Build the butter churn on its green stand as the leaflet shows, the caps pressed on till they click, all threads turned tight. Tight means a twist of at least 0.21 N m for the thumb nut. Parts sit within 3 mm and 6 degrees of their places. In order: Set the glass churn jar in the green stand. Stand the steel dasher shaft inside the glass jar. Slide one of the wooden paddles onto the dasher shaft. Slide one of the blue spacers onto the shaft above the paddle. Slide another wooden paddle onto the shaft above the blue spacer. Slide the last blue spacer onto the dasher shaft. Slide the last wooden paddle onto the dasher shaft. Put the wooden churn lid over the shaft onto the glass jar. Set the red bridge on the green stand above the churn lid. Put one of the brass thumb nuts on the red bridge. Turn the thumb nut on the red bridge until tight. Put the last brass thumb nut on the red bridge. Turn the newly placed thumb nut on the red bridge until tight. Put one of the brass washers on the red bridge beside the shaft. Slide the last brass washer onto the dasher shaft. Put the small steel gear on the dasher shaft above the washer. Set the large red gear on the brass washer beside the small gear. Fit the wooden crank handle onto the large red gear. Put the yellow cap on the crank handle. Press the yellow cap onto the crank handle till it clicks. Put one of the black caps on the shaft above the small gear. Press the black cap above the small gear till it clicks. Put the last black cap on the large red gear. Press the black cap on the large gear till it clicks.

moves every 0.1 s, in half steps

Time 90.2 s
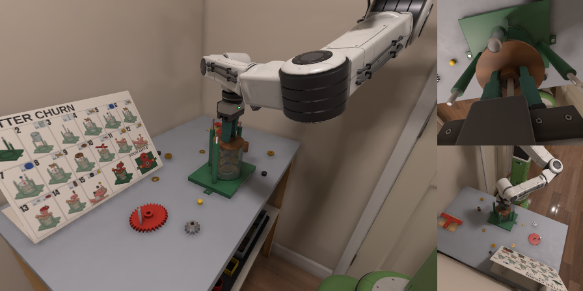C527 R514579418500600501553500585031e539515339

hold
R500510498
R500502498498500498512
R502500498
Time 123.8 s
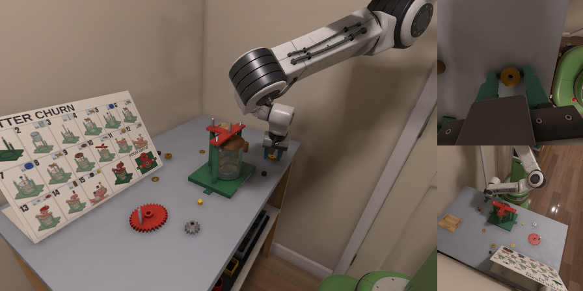C527 R565614452509593535597500475042e522518368

R500500500472500507500
R500502500468500508500
R500500502466500510500
R500500502468500508500
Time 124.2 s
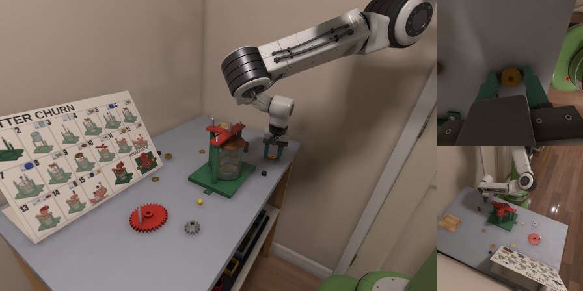C527 R565614452503599512597500475042e518518384

R500500500474500507500
R500500500483500505500
R500498500489500504500
hold
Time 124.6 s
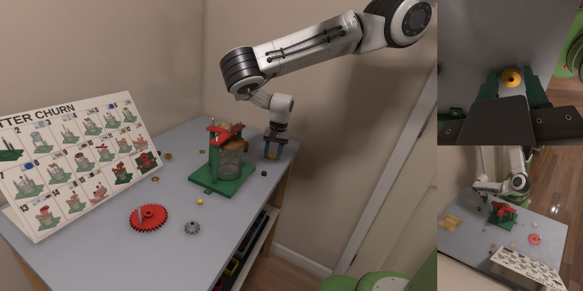C527 R565614452500600500597500475042e517519394

R500500500
hold
hold
hold
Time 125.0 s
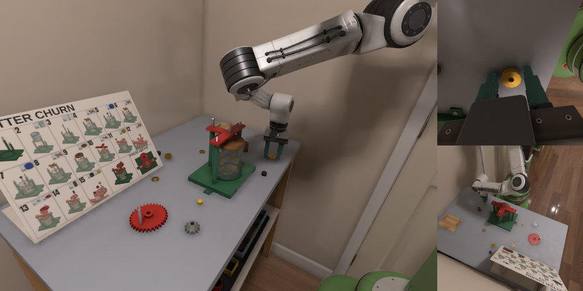C527 R565614452500600500597500476042e517519394

hold
R500500498500500500460
R501500496500500500460
R500500498500500500460
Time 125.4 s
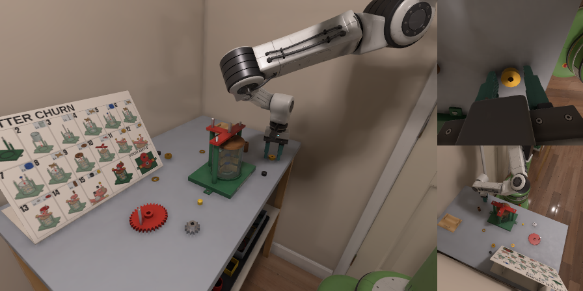C527 R565614451500600500597500476042e517519394

hold
hold
R502500500500500500468
hold
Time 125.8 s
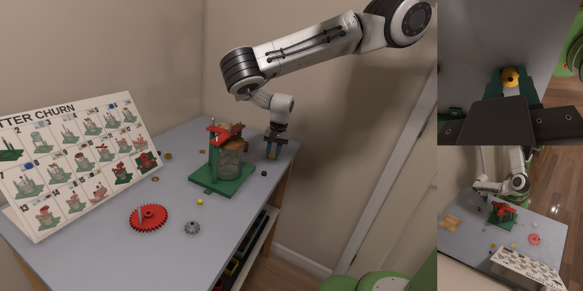C527 R565614451500600500597500476027e517519394

hold
hold
hold
hold
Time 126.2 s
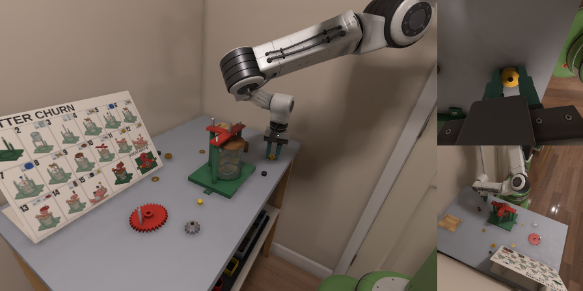C527 R565614451500600500597500476027e517519394

hold
Re504510489
Re517536463
Re531556447
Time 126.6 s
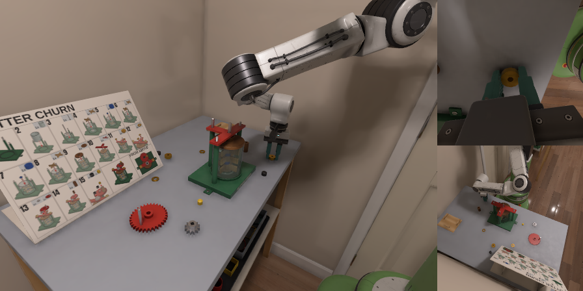C527 R565614451500600500597500476027e519523391

Re537562444
Re543562447
Re548562452
Re551560457
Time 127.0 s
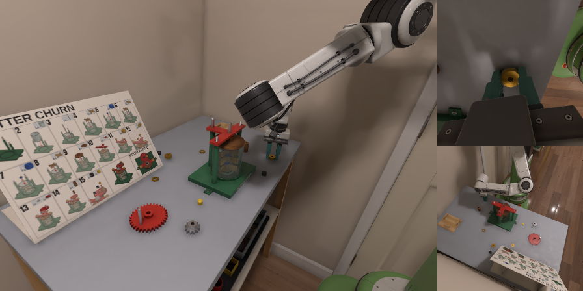C527 R565614451500600500597500476027e528536380

R500500500500500500500e541546469
Re521524486
hold
hold
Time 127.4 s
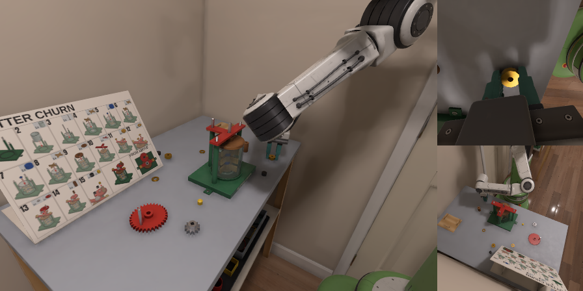C527 R565614451500600500597500476027e533542376

R500482498
R497462495500496500500
R486442487500476500500
R476430477500456500500
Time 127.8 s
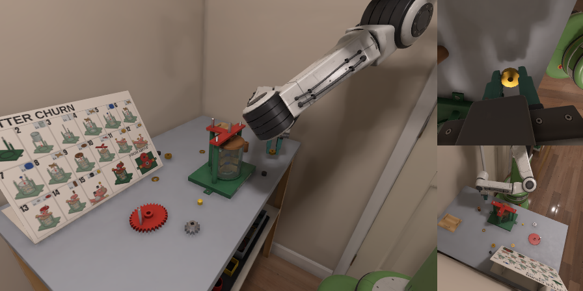C527 R563605450500600500599500487027e533540373

R468424467500440500500
R460424462500432500500
R458424462498428500500
R458424463498428500500e496466458
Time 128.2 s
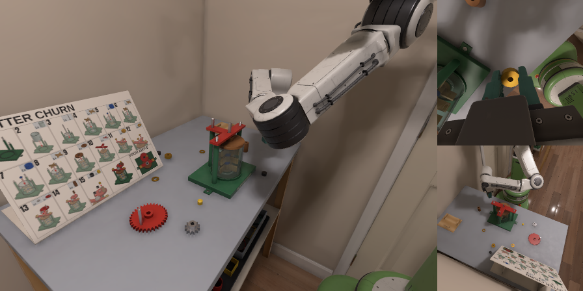C527 R555588442500600500593500537027e537539362

R455424467500430500500e470428466
R451424470500430500500e464414467
R450426474500428500500e471418472
R447428478500428500500e481430474
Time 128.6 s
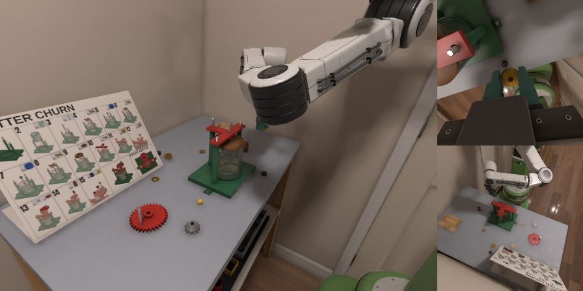C527 R544572435500600500562500579027e531523355

R446438484500428500500e486438479
R445450489500428500500e489446484
R444466495500428500500e494468491
R443480497500428500500
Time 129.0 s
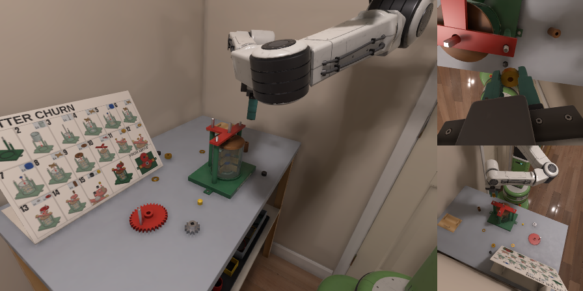C527 R532563433500600500513500599027e528512351

R447492500500432500500
R451498503500438500500
R462502505500454502500
R477502504500470502500
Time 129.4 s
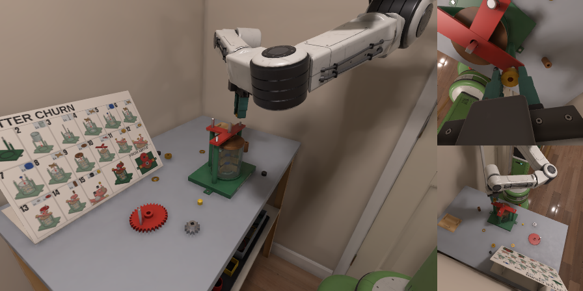C527 R523563434500600500473500596027e529515352

R489500502500484500500
hold
hold
hold
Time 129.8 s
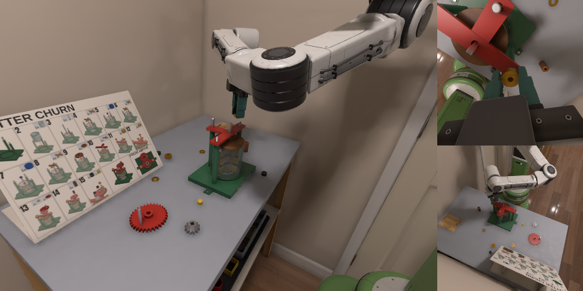C527 R522563434500600500468500595027e529515352

R502500500
R506504501
R508506502
R508506502
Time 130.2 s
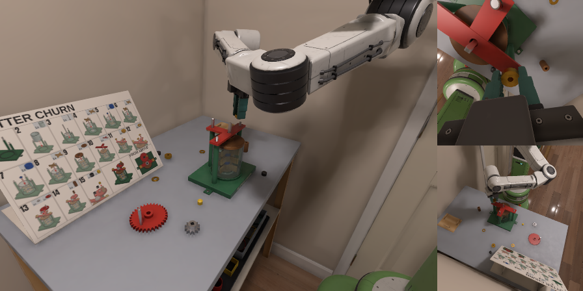C527 R523563434500600500469500595027e529516352

R507506503
R509508504
R508508502e500498502
R506508501
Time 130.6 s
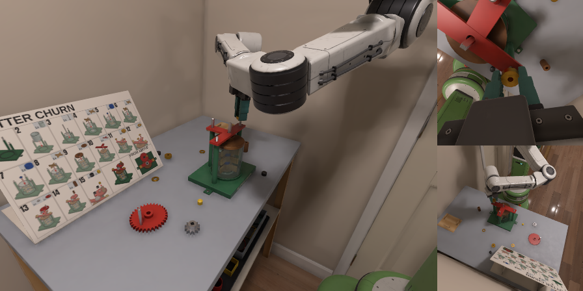C527 R525565434500600500469500595027e529517353

R504510501
R504510501
R502510500
R500512500
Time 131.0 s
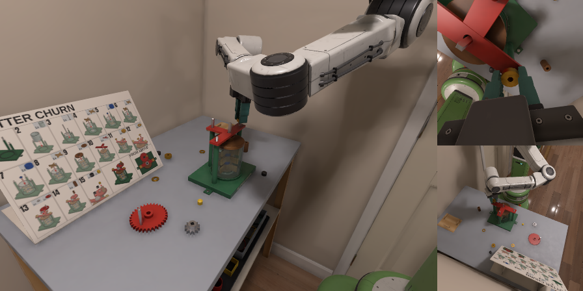C527 R525568435500600500469500595027e530518353

R500510500
R500506500
hold
hold
